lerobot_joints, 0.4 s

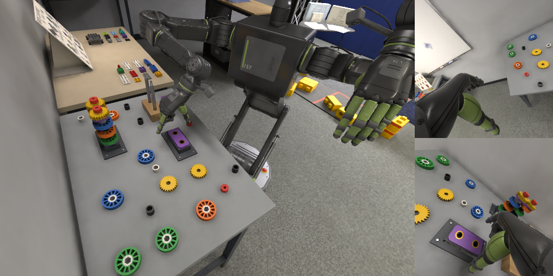R joints 101 33 -102 114 -121 90 -74, 491 -125 80, 0 0 -100, 92 -40 0, 72, tips 15 -12 123, 15 106 124, 6 44 75, -10 41 67, -22 39 60. L joints 117 71 -75 112 89 -97 40, 418 328 308, 0 0 -100, -100 0 0, 96, tips 15 12 123, 21 -106 124, 4 -106 125, -13 -107 122, -28 -104 102. Torso joints 338. Base. Camera 874 250 565, -60 -36 -71, -57 82 7
{"right_j1.pos": 100.6, "right_j2.pos": 33.5, "right_j3.pos": -102.4, "right_j4.pos": 113.8, "right_j5.pos": -120.7, "right_j6.pos": 89.8, "right_j7.pos": -74.5, "right_grip.pos": 75, "right_thumb_x.pos": 15.3, "right_thumb_y.pos": -12.2, "right_thumb_z.pos": 123.0, "right_index_x.pos": 15.3, "right_index_y.pos": 106.0, "right_index_z.pos": 123.6, "right_middle_x.pos": 5.9, "right_middle_y.pos": 43.7, "right_middle_z.pos": 74.7, "right_ring_x.pos": -10.3, "right_ring_y.pos": 40.5, "right_ring_z.pos": 66.6, "right_little_x.pos": -21.7, "right_little_y.pos": 39.2, "right_little_z.pos": 59.6, "left_j1.pos": 117.2, "left_j2.pos": 71.4, "left_j3.pos": -74.7, "left_j4.pos": 111.8, "left_j5.pos": 89.5, "left_j6.pos": -96.7, "left_j7.pos": 40.0, "left_grip.pos": 100, "left_thumb_x.pos": 15.1, "left_thumb_y.pos": 12.0, "left_thumb_z.pos": 123.1, "left_index_x.pos": 21.1, "left_index_y.pos": -105.6, "left_index_z.pos": 124.2, "left_middle_x.pos": 4.0, "left_middle_y.pos": -106.2, "left_middle_z.pos": 125.3, "left_ring_x.pos": -12.5, "left_ring_y.pos": -106.9, "left_ring_z.pos": 121.5, "left_little_x.pos": -28.1, "left_little_y.pos": -104.4, "left_little_z.pos": 102.2, "t1.pos": 338.1, "forward.pos": 0.0, "left.pos": 0.0, "turn_left.pos": 0.0}

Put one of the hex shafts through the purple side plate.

{"right_j1.pos": 105.3, "right_j2.pos": 46.6, "right_j3.pos": -99.3, "right_j4.pos": 122.4, "right_j5.pos": -117.7, "right_j6.pos": 85.8, "right_j7.pos": -83.8, "right_grip.pos": 52, "right_thumb_x.pos": 15.3, "right_thumb_y.pos": 4.1, "right_thumb_z.pos": 124.0, "right_index_x.pos": 15.3, "right_index_y.pos": 86.8, "right_index_z.pos": 124.9, "right_middle_x.pos": 6.1, "right_middle_y.pos": 43.6, "right_middle_z.pos": 75.2, "right_ring_x.pos": -10.4, "right_ring_y.pos": 40.7, "right_ring_z.pos": 66.5, "right_little_x.pos": -21.4, "right_little_y.pos": 39.1, "right_little_z.pos": 59.7, "left_j1.pos": 117.2, "left_j2.pos": 71.3, "left_j3.pos": -74.7, "left_j4.pos": 111.9, "left_j5.pos": 89.5, "left_j6.pos": -96.8, "left_j7.pos": 40.1, "left_grip.pos": 100, "left_thumb_x.pos": 15.1, "left_thumb_y.pos": 12.0, "left_thumb_z.pos": 123.1, "left_index_x.pos": 21.1, "left_index_y.pos": -105.6, "left_index_z.pos": 124.2, "left_middle_x.pos": 4.0, "left_middle_y.pos": -106.2, "left_middle_z.pos": 125.3, "left_ring_x.pos": -12.5, "left_ring_y.pos": -106.9, "left_ring_z.pos": 121.5, "left_little_x.pos": -28.1, "left_little_y.pos": -104.4, "left_little_z.pos": 102.2, "t1.pos": 338.1, "forward.pos": 0.0, "left.pos": 0.0, "turn_left.pos": 0.0}
